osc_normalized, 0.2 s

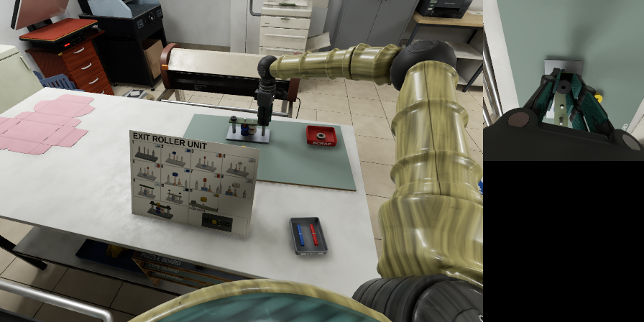R 859 -476 114, 0 0 -100, -69 72 0, 21. Base. Head -24 46. Camera 124 -34 722, 64 -28 -72, -41 -91 0

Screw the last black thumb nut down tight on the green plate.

[0.001, 0.001, 0.006, 0.011, -0.006, 0.005, 0.37, 0.000, 0.000, 0.000, 0.000, 0.000]
